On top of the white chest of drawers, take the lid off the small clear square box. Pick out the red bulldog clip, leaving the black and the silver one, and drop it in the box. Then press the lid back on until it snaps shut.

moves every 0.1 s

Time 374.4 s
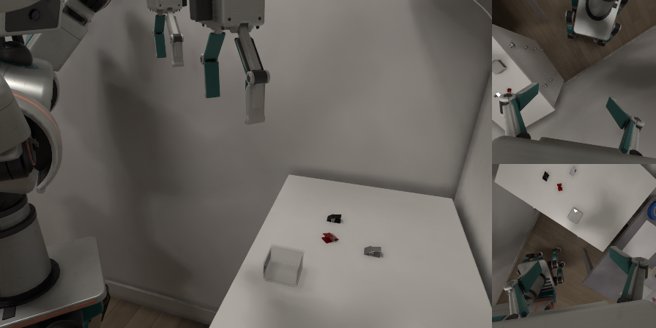C525 R496538382500600500544500410144e433499333 L454535475500600500456500590144e393493529

hold
R499497500e496494501 L499497499
R498490499500500499500e488483504 L498490499500500499500e495491496
R496482498e481469507 L496482498501500499500e490484492
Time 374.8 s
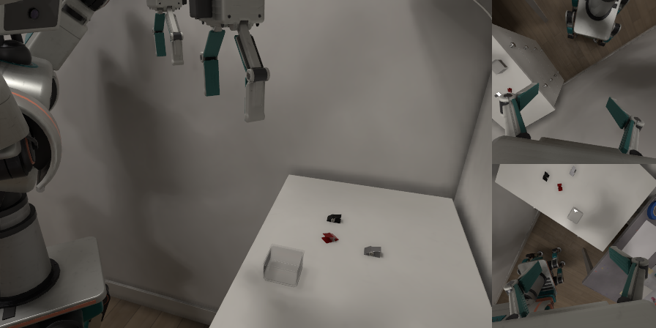C525 R495536382500600500544500410144e431498333 L454533475500600500456500590144e393492529

R496474498501500498500e477459510 L495474498501500498500e487477489
R497469499e477453514 L497470499e486474486
R499468499e480451518 L499468500e488475485
R501470500e483453518 L501470501e493479487
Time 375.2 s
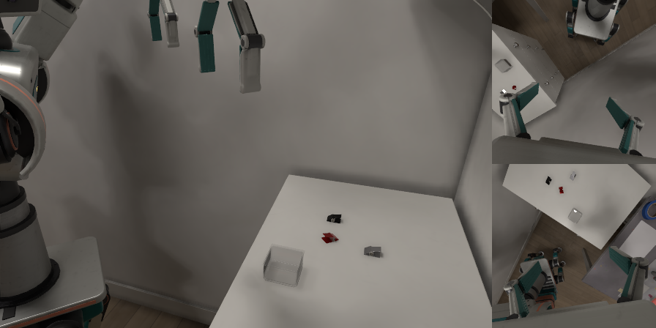C525 R494526381501600501544500410144e424483337 L452523475502600501456500590144e388484524

R502472501e486455518 L502472501e498483489
R502474501500500500500e489457518 L499471499e498482490
R502476501e491458518 L495466497501500498500e492476491
R503481501e493460517 L492465496501500497500e487471493
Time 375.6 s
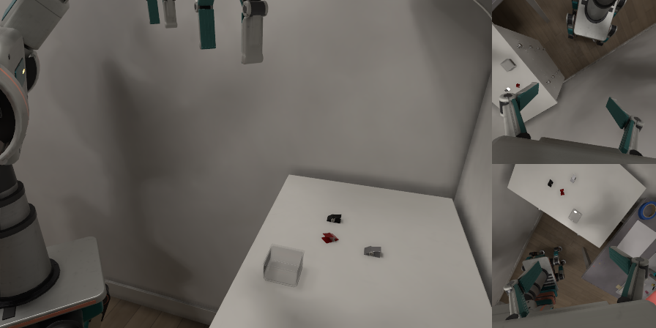C525 R495518381501600501544500410144e420469344 L452514474502600501456500590144e387478521

R503487501499500500500e495468514 L492471496502500497500e487473495
R503495501499500501500e499481509 L495482497501500498500
Re501492505
hold
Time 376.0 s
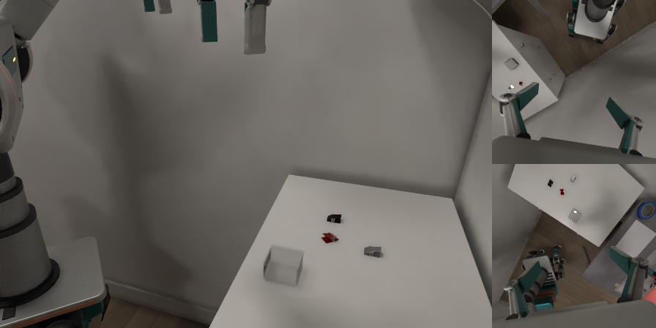C525 R496516382499600500544500410144e420461348 L450507473505600502456500590144e384471519

hold
hold
hold
L500500500
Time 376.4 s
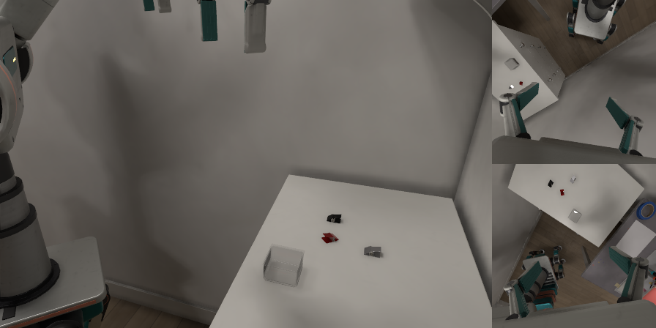C525 R495515382500600500544500410144e419460348 L450507473505600503456500590144e384471519

R501500499
R499500496
R497500489500501500500
R496502479500502500500
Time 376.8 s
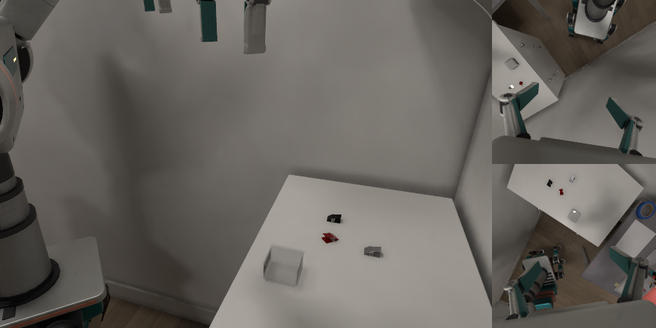C525 R495516381500600500544500410144e419461347 L450507473505600502456500590144e384471519

R495504470e491508477
R492506461501502500500e490513469
R490509454501502501500e488518463
R487514448501503501500e486521460
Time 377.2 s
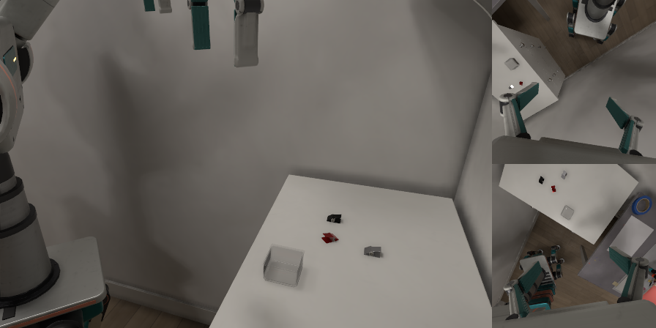C525 R493518367500600501542501409144e416464338 L450507473505600502456500590144e384471520

R485520445501502502500e485526458
R483526444501502503500e485531456
R482533445501500504500e487537455
R482539449501499504500e489543455
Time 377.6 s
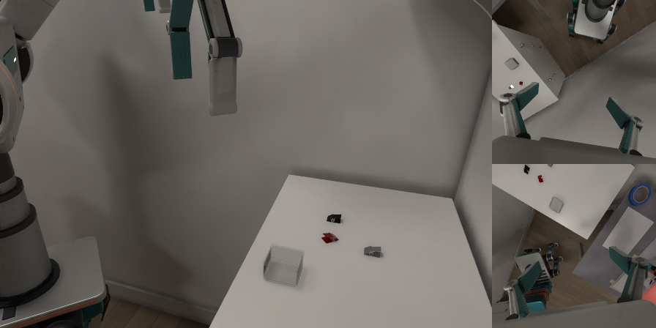C525 R487526349497600503540504408144e411474323 L450507473505600502456500590144e384471519

R483546456502497504500e492549456
R485551464502495504500e496554459
R488554474502493504500e501558464
R492557484502490504500e507560470
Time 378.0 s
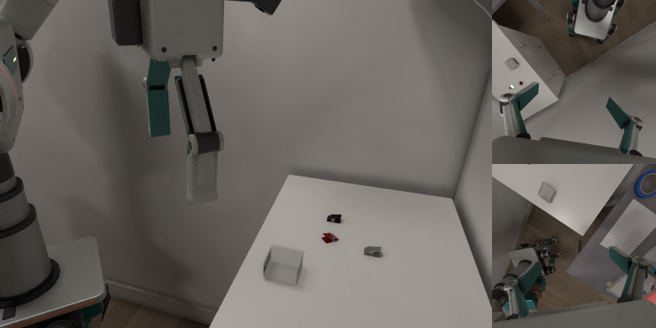C525 R483543337494600506545508411144e408491309 L450507473505600502456500590144e384471519

R497557495503488503500e512561476
R503556505503485502500e517561482
R507553514503483501500e523559489
R511549523502482500500e527557495
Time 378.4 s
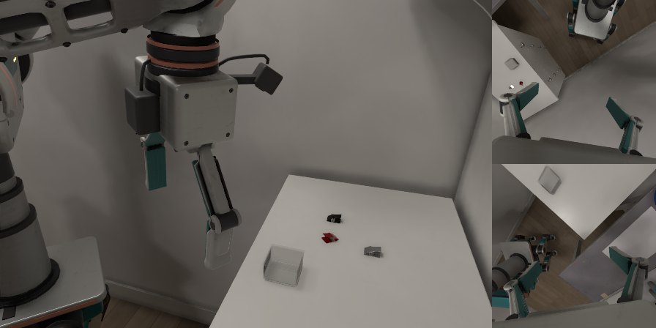C525 R483561339490599509559513420144e412512302 L450507473505600502456500590144e384471519

R514544530501481499500e532551502
R517538537501479498500e534546507
R518531540500479497500e534540510
R519525543500479495500e534534514
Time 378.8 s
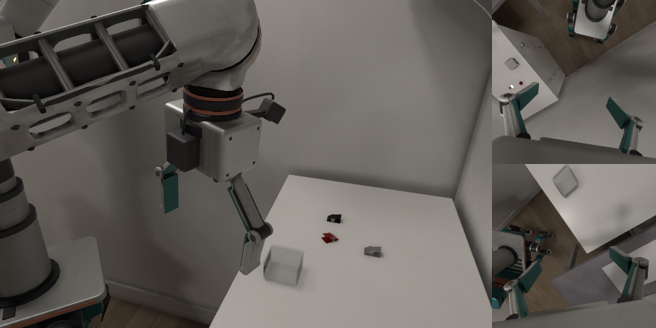C525 R489573350491599508576512436144e423527303 L450507473505600502456500590144e384471519

R518519543499480495500e533529516
R517513542499481494500e532523517
R516508540498482494500e529518518
R514504537498484494500e527510518
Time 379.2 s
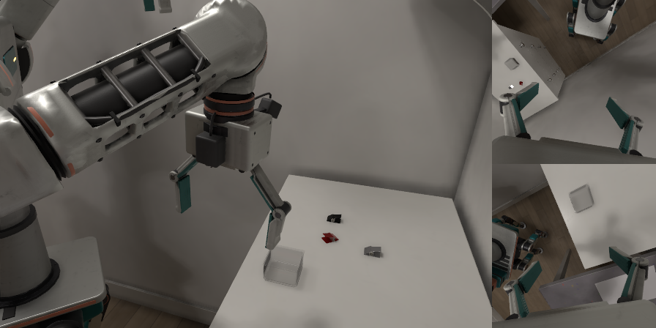C525 R494578364495600505588506453144e433536309 L450507473505600503456500590144e384471519

R513502533498486495500
R511500527498488495500
R508499521499491496500
R505499515499494497500
